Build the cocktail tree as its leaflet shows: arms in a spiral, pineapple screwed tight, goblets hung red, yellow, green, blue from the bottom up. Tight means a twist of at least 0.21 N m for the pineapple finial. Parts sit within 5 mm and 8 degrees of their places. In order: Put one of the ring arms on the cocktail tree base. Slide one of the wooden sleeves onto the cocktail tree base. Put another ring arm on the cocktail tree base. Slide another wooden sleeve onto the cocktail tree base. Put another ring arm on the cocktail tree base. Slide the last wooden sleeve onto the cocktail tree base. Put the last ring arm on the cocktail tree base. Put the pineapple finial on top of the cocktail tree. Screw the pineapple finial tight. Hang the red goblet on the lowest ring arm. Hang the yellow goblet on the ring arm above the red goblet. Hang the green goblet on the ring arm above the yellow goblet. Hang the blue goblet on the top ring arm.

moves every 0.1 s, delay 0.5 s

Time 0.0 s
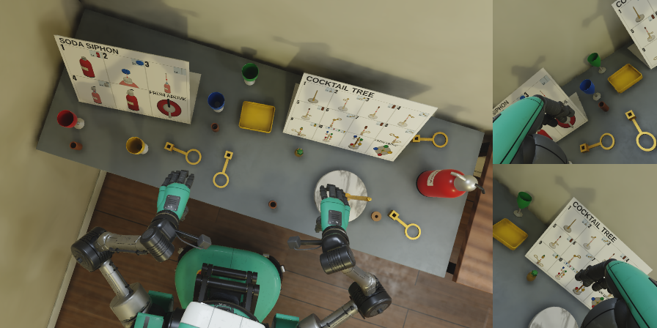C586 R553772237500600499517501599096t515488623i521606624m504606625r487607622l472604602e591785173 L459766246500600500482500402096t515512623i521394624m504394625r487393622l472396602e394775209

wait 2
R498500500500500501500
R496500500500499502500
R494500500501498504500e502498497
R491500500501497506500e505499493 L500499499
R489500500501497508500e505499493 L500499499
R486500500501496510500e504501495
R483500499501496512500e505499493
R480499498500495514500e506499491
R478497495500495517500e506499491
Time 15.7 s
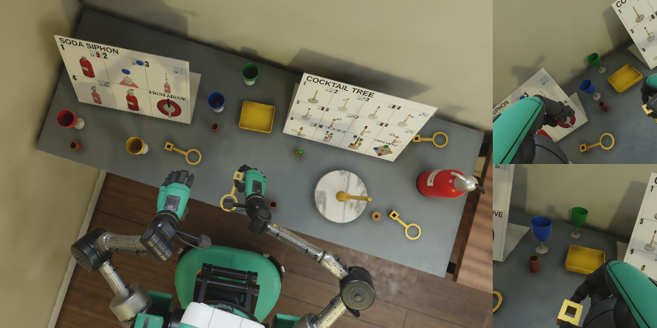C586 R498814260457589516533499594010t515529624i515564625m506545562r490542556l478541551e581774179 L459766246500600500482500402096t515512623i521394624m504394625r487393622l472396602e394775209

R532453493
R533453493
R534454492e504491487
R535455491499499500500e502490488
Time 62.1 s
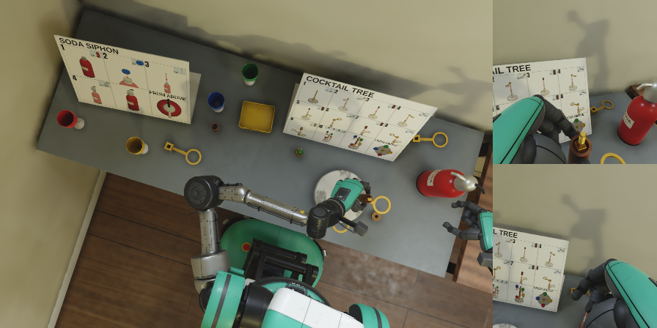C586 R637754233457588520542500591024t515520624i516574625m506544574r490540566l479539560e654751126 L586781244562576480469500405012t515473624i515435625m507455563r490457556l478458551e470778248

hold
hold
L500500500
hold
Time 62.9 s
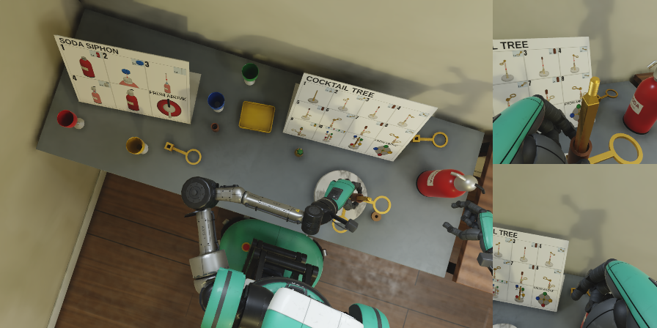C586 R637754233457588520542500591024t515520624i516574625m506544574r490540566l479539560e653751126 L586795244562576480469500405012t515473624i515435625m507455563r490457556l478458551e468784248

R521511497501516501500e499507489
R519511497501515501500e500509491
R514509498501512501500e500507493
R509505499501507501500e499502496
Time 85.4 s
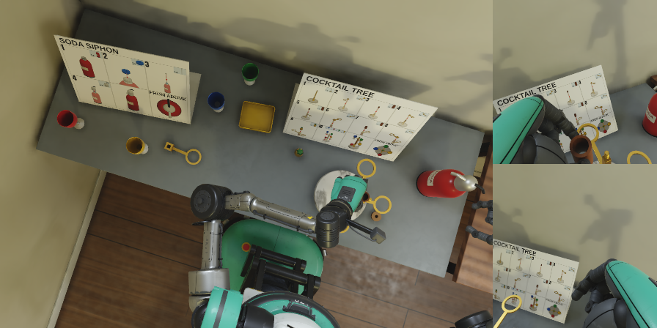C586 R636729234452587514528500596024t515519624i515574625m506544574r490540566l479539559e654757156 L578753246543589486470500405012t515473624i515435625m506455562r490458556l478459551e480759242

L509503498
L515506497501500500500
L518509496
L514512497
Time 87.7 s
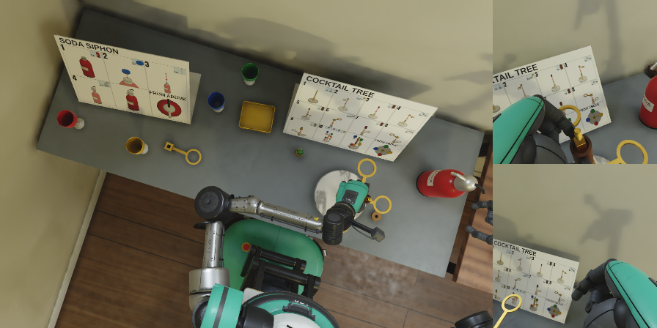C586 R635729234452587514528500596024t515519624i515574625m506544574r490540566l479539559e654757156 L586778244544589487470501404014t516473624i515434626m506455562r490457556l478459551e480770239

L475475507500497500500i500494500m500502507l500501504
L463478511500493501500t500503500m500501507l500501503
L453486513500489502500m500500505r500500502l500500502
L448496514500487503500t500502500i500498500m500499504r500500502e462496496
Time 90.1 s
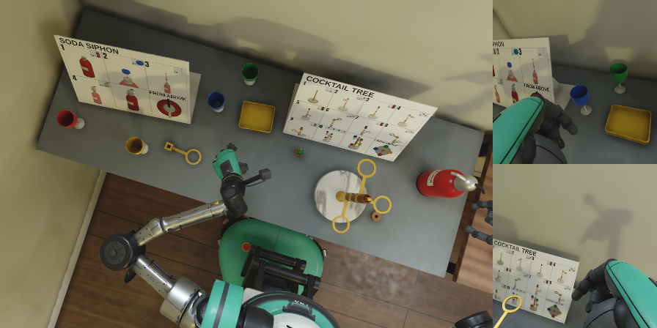C586 R635729234452587514528500596024t515519624i515574625m506544574r490540566l479539559e654757156 L492796277525595517557500418029t515483624i515423625m506456574r490460566l478460559e417759208

L451526504498487502500
L450524501499487502500
L449521497499487502500
L449519493498487501500
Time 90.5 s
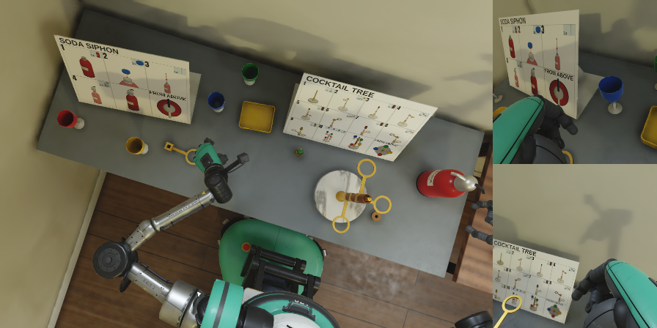C586 R635729234452587514528500596024t515519624i515574625m506544574r490540566l479539559e654757156 L474810283520596519571499429029t515483624i515423625m506456574r490460566l478460559e414757203

L450521493498488501500
L454525496498489501500
L467527499499492501500
L482525502499495501500
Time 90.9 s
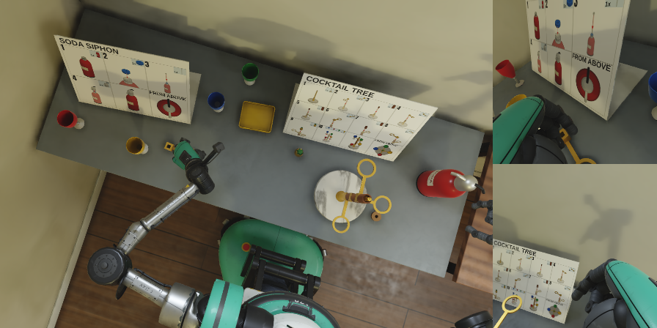C586 R635729234452587514528500596024t515519624i515574625m506544574r490540566l479539559e654757156 L453821285514597520583500444029t515483624i515423625m506456574r490460566l478460559e412753199

L493515502
L498505500
hold
hold
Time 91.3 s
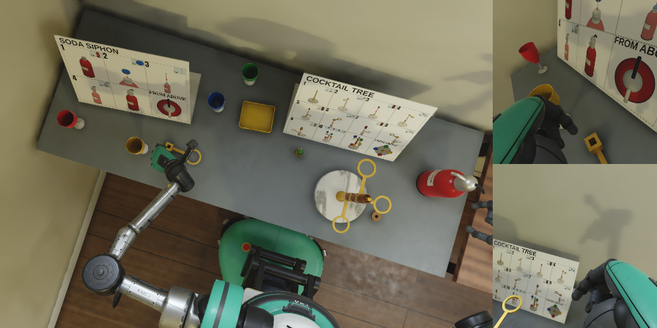C586 R635729234452587514528500596024t515519624i515574625m506544574r490540566l479539559e654757156 L433830282510598519591499459029t515483624i515423625m506456574r490460566l478460559e411750196

hold
hold
L501507506
L502514510
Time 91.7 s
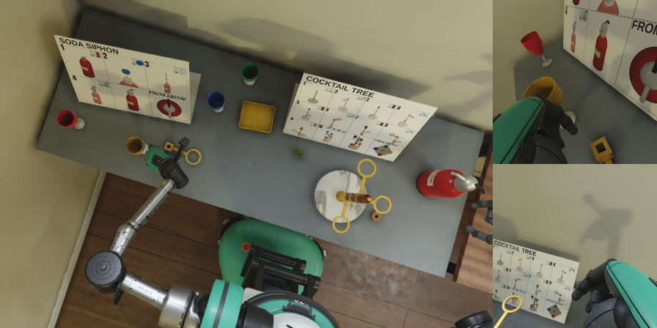C586 R635729234452587514528500596024t515519624i515574625m506544574r490540566l479539559e654757156 L430836283508598519592500461029t515483624i515423625m506456574r490460566l478460559e411752197

L502522512
L501524511t500497500i500503500
L501521508t500495500i500505500
L500514504i500505500
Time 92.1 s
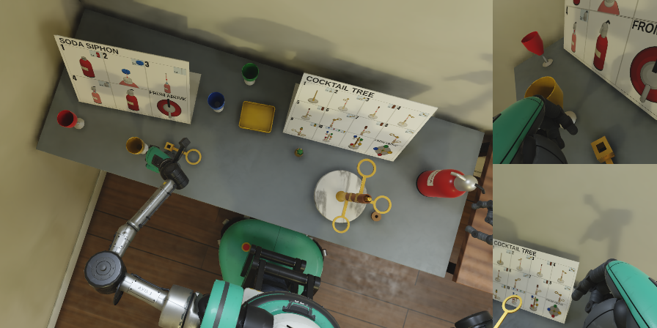C586 R635729234452587514528500596024t515519624i515574625m506544574r490540566l479539559e654757156 L430837284508598519592500461029t515483624i515423625m506456574r490460566l478460559e411753198

L500507501r500500499
L500502500t500491498i500509498m500500498r500500498l500500498
Lt500499500i500502500m500500501r499500500l500501500
Lt500494499i500508499m500500499r500500499l501500499
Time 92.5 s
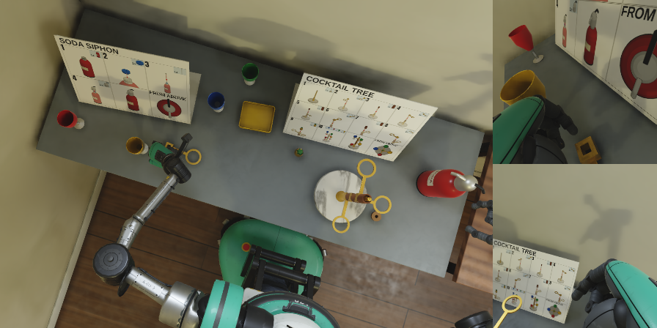C586 R635729234452587514528500596024t515519624i515574625m506544574r490540566l479539559e654757156 L431846288509598519592499461026t515481624i515425625m506456574r490460566l478460559e414761202

Lt500502501i500499501m500500502r500500501l501500501
Lt500496500i500505500m500500501
Lt500492501l500500501
Lt500496500i500504500
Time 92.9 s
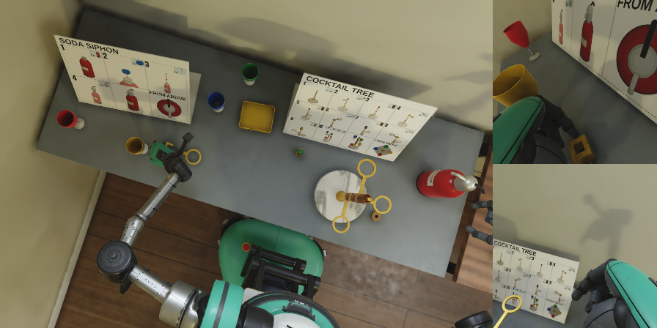C586 R635729234452587514528500596024t515519624i515574625m506544574r490540566l479539559e654757156 L431848289508598519592500461015t515474623i515432625m506456573r490460565l478461558e415763202

Lt500499499
Lt500493497i501511497m500500498r500500498l500500498
Lt501485495i502518494m500500497r500500497
Lt502481494i503519493m500500497l501500497
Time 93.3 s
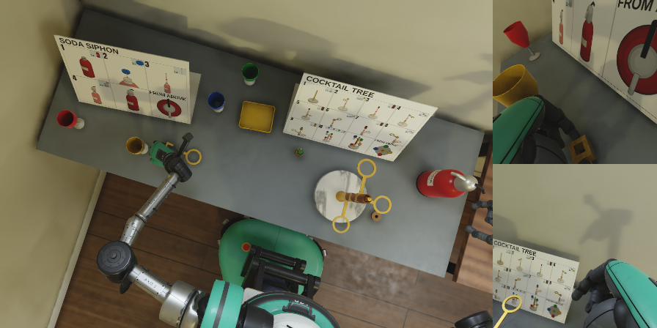C586 R635729234452587514528500596024t515519624i515574625m506544574r490540566l479539559e654757156 L431848289508598519592500461013t515473624i515434625m506457574r490460566l479461559e415763202

Lt502480494m500500497r500500497l501500497
Lm500500497r500500497
Lm500500497l500500498
Lm500500497r500500497l500500498
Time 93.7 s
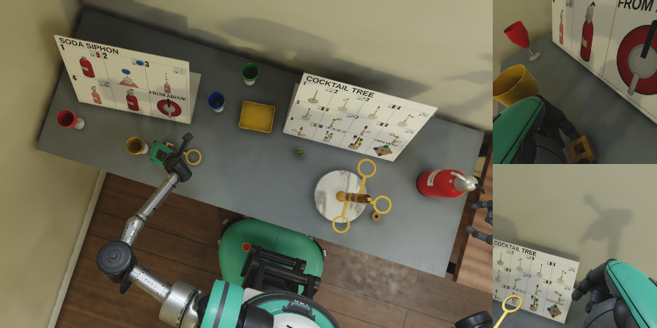C586 R635729234452587514528500596024t515519624i515574625m506544574r490540566l479539559e654757156 L431848289508598519592500461011t515472624i515436625m506457572r490460564l479461558e415763202

L500498500
L500487500m500500497r500500497l500499498
L501475500500501500500
L509464499500506500500m500500497r499499498l500499498
L518459498500512500500
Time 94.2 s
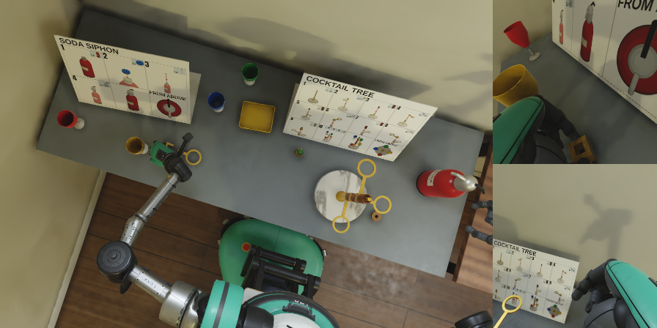C586 R635729234452587514528500596024t515519624i515574625m506544574r490540566l479539559e654757156 L431848289508598519592500461010t515472624i516436625m506456569r490460561l479461555e415763202

L526461497500517500500
L529466496500519500500m500499498r500499499l500499499
L530470496500520500500
L530471496500520500500
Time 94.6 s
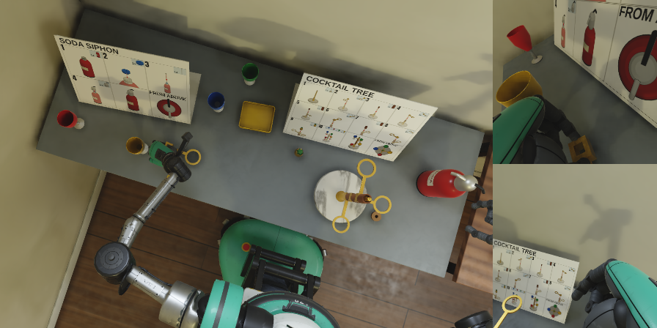C586 R635729234452587514528500596024t515519624i515574625m506544574r490540566l479539559e654757156 L431841289508598519592500460010t515472624i516436625m506456566r491460558l479460553e413758200

L531472497500520500500r500498499
L531473496500520499500
L531473496500520499500
L531474496500520499500
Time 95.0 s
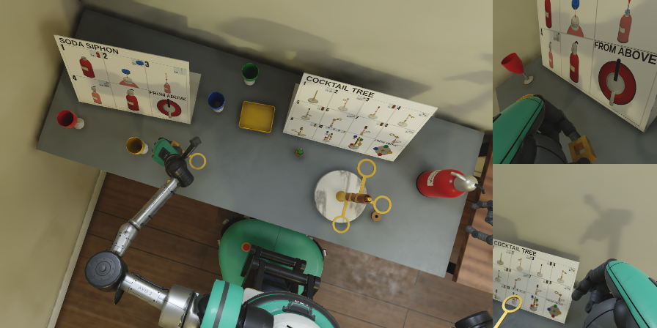C586 R635729234452587514528500596024t515519624i515574625m506544574r490540566l479539559e654757156 L442826287512598517580500439011t515472624i516436625m507456563r490459557l478459551e411750197

L531474496500520500500
L531475495500520500500
L531477495500519499500
L532477494500519499500
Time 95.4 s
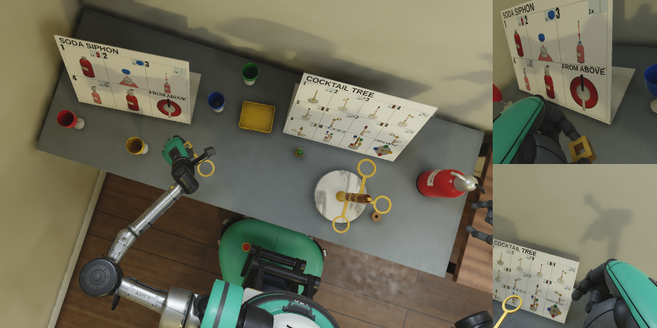C586 R635729234452587514528500596024t515519624i515574625m506544574r490540566l479539559e654757156 L455815285516598513559501419011t515472624i516436625m507455562r490457556l478458551e410745194

L533479493500520499500
L533479493500520500500
L533480493500520500500
L534482493500520500500
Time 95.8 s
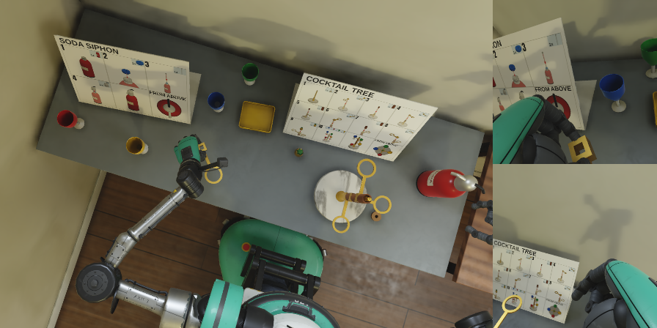C586 R635729234452587514528500596024t515519624i515574625m506544574r490540566l479539559e654757156 L468804283519598508534501406011t515472624i516436625m507455562r490457556l478458551e410744194

L535483492500520499500
L535484491499520499500e508515517
L535484491500520499500e510515518
L535485491500520500500e511514520
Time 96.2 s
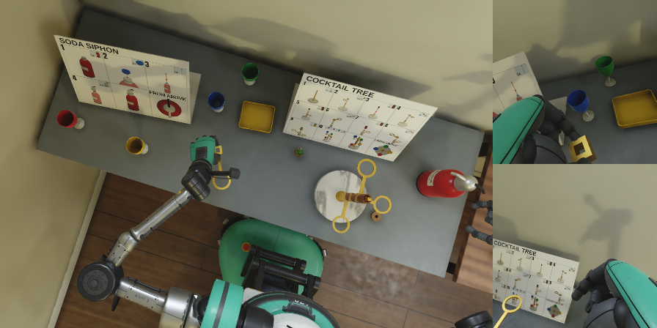C586 R635729234452587514528500596024t515519624i515574625m506544574r490540566l479539559e654757156 L482796280520598502506501400011t515472624i516436625m507455562r490457556l478458551e411747197

L535486490500520500500e514514522
L536486489500520500500e518516524
L537487489500519500500e521517525
L537488489500519499500e524515526
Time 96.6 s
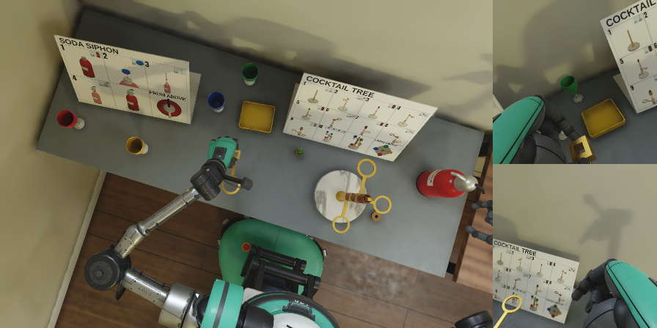C586 R635729234452587514528500596024t515519624i515574625m506544574r490540566l479539559e654757156 L496789276520598496478500402011t515472624i516436625m507455562r490457556l478458551e414753204

L537488489499520499500e527512527
L538487489499520500500
L539484490500520500500
L539485490500520500500
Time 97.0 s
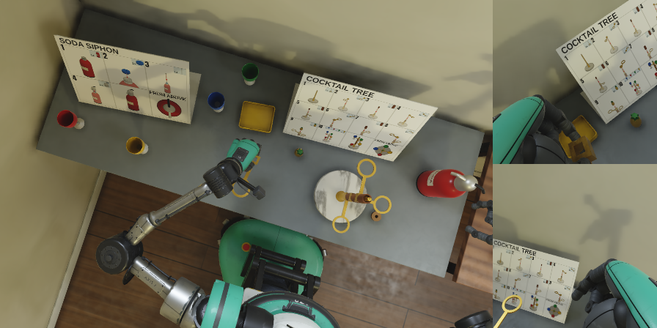C586 R635729234452587514528500596024t515519624i515574625m506544574r490540566l479539559e654757156 L511783272518598490451500413011t515472624i516436625m507455562r490457556l478458551e421760213

L539485490500519499500
L540484490500519499500
L540484491500519499500
L541483491501520500500t503480494i502517494
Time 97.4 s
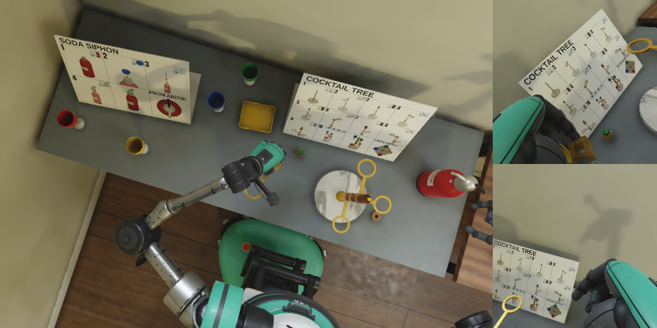C586 R635729234452587514528500596024t515519624i515574625m506544574r490540566l479539559e654757156 L526778267515598485429500430011t515472624i516436625m507455562r490457556l478458551e434764225

L542482491501520500500
L543482491500520500500
L543481491500519499500
L542481491500519499500
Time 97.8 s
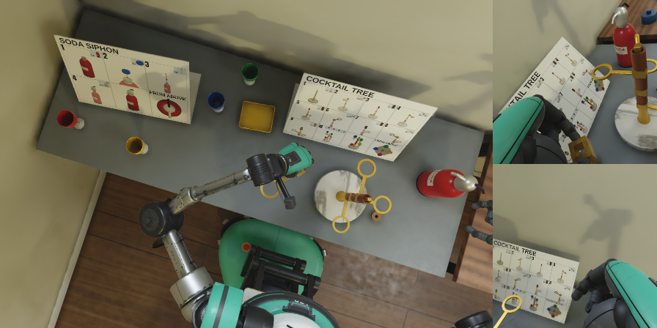C586 R635729234452587514528500596024t515519624i515574625m506544574r490540566l479539559e654757156 L542772263510598481412500453011t515472624i516436625m507455562r490457556l478458551e450765235

L542482490500519500500
L542483489500520500500
L542485488501520500500
L539488486501518499500
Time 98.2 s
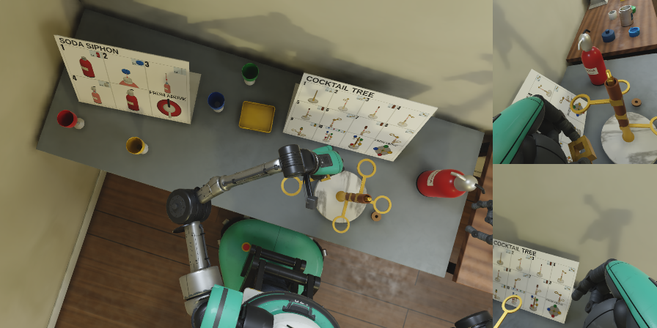C586 R635729234452587514528500596024t515519624i515574625m506544574r490540566l479539559e654757156 L560765260504598479402500480011t516471624i515436625m507455562r490457556l478458551e470761241

L530494483500514499500
L519500483500510499500
L508502489
L502501496500502500500
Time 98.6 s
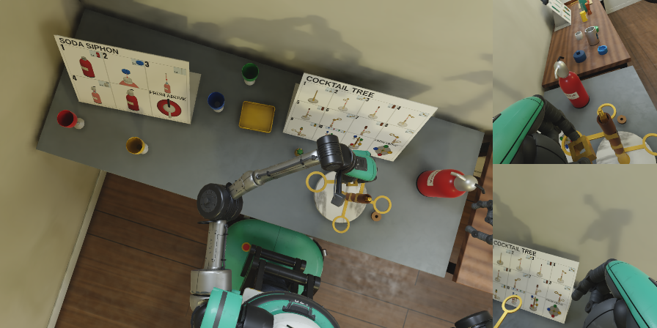C586 R635729234452587514528500596024t515519624i515574625m506544574r490540566l479539559e654757156 L577757256498598479400500508011t516471624i515436625m507455562r490457556l478458551e492752241

L499500500500500500500
hold
hold
L499503496501500501500e495500501
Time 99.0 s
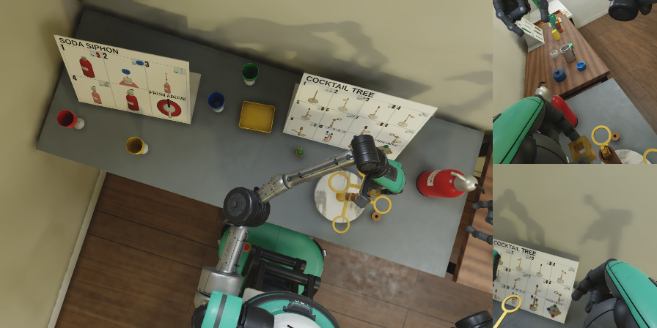C586 R636729234452587514528500596024t515519624i515574625m506544574r490540566l479539559e654757156 L588756249495598480404501527011t516471624i515436625m507455562r490457556l478458551e502750239

L498506492501501501500
L498510489501501502500
L498513489
L499514493501501501500
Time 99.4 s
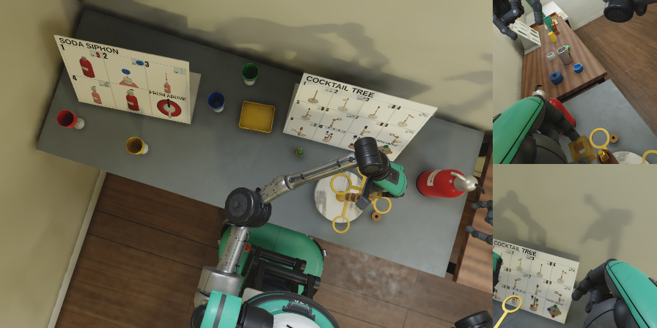C586 R635729234452587514528500596024t515519624i515574625m506544574r490540566l479539559e654757156 L588756249495598480404501528011t516471624i515436625m507455562r490457556l478458551e502750239

L499515498
L500514499
L500514500
L500513500
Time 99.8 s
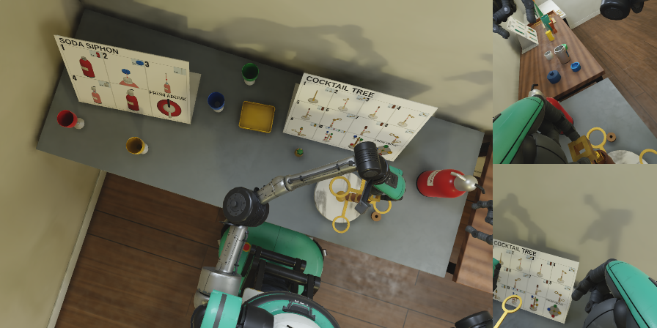C586 R635729234452587514528500596024t515519624i515574625m506544574r490540566l479539559e654757156 L588759246493598481404498528011t516471624i515436625m507455562r490457556l478458551e500752239

L499512500
L499510500t501481494
L500508500
hold
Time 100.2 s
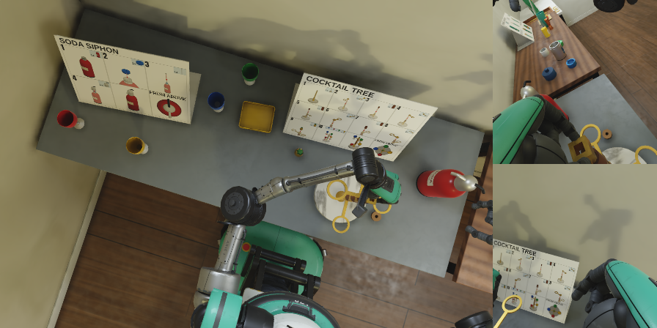C586 R635729234452587514528500596024t515519624i515574625m506544574r490540566l479539559e654757156 L587765245492598482404498529011t516471624i515436625m507455562r490457556l478458551e499756239

hold
hold
Rt500496501i501505501m500500504
Rt500487502i501515502m499504522
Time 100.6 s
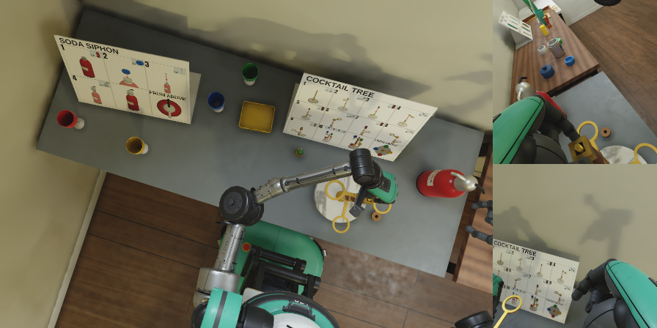C586 R635729234452587514528500596024t515519624i515574625m506544574r490540566l479539559e654757156 L587770245492598482404498529011t516471624i515436625m507455562r490457556l478458551e498758239

Rt500477501i504521501m498526544
Rt500474498i507525498m499552546
Rt500480497i506518497m500554529
Ri505511498m502540509
Rm502519500
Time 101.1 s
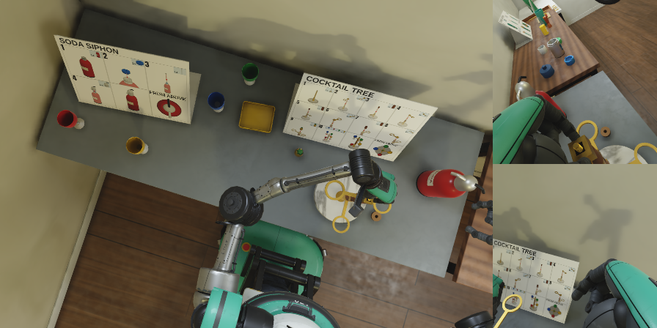C586 R635729234452587514528500596027t515517625i515577626m506543576r490540566l479539559e654757156 L587770245492598482404498529011t516471624i515436625m507455562r490457556l478458551e498759239

hold
R500500501t500503501i500497501m500497500 L500502500t500485496i502513496
R499501507499503498500t500508502i500493501m500490500 L500501500t500495499i501505499
R498503515498506494500t500511502i500488501m500489500 Lt500501500i500499500
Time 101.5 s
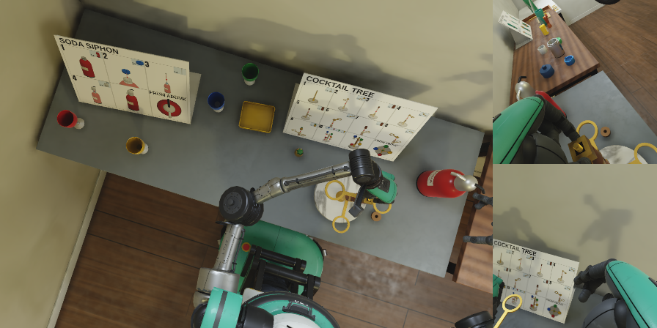C586 R635729234452587514528500596094t515490624i522604625m505594626r490540566l479539559e654757156 L587770245492598482404498529011t516471624i515436625m507455562r490457556l478458551e498759239

R496507526497510491500t500512501m500489500 Lt500501500i500499500
R494510536496513489500t500510500m500489500 Lt500502500i500498500
R492513545495514488500t500508500i500495499m500488500 Lt500502500i500498500
R490516551495513488500t500509499i500492499m500490499 L500498501t500506500i500494500m500500502r500501501l500501501
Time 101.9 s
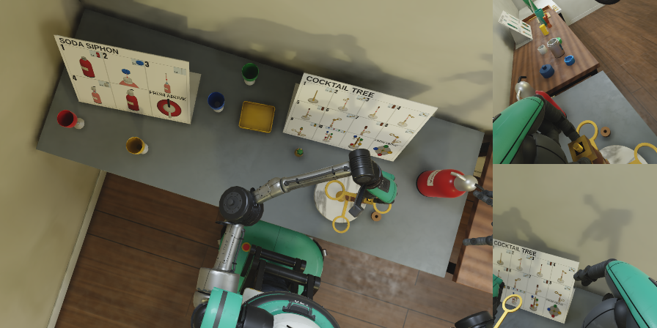C586 R635729234453587514528500596096t515489623i523603625m506603626r490540566l479539559e654757157 L587770245492598482404498529011t516472624i515436625m507455562r490457556l478458551e498759239

R488519553495512489500t500509500i500491500m500495500 L501488502t500507500i500493500m500501506r500501502
R487521553495511491500t500499500i500502500 L500477504500499500500t499506500i500494500m500502507r500502506l501502505
R486528548495511492500t501506500i500498500m500495500r500500499l500500499 L491469508500496500500t499503500m500501507r500501504l501501504
R486536543496510492500t500503500i500496500m500499500r499500500l500500501 L480467513500493500500m500500506r500503504l501502504
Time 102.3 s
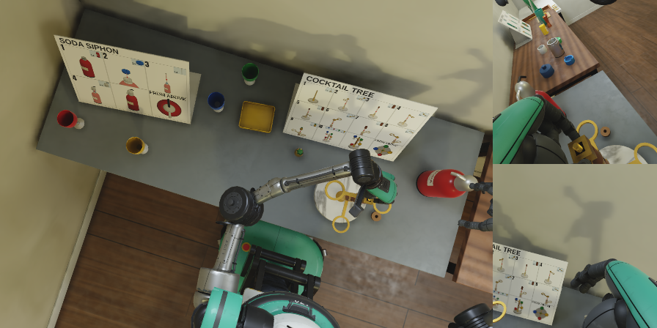C586 R634732246467593515542501591072t515503625i523592626m506589626r490540566l479539559e651753166 L587771245492598482404498529015t516474624i515434625m507455562r490457556l478458551e498759239

R487544534496509492500t500502500i500497500l500500501 L465473516500488500500t500499500i500499500r500501505l500501504e470490508
R488550526495509493500t500499500i500501500m500501500l500500501 L454482517500485500500m500499503l500500504
R489554518495509493500t500507499i500498499m500497499r500500499l500500499e489515510 L448490517500483499500
R490553511495508494500t500501500i500498500m500501500r501500500l500500499e492516505 L447493517500483499500
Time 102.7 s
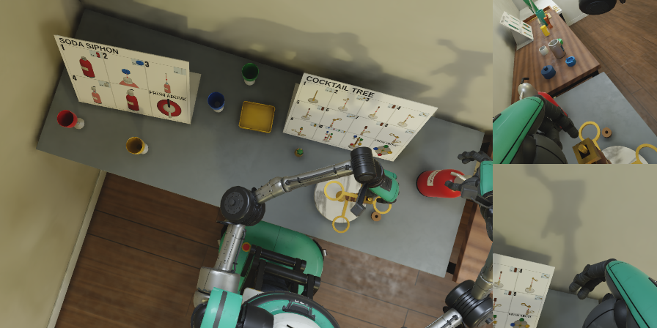C586 R630741267482598511557501582060t515509625i523586626m506582626r490540566l479539559e642750182 L587765246492598482404498528024t515481624i515427625m507457568r490459560l478460554e499754239

R493545505496507496500t500504500i500498500m500498500 L447495517500483500500r500500501
R495534502498505497500t500497500i500499500m500502500 L448495517500483501500
R498519500499502498500m500501500 L448497516499483501500
Rl500500501 L448497516499483500500
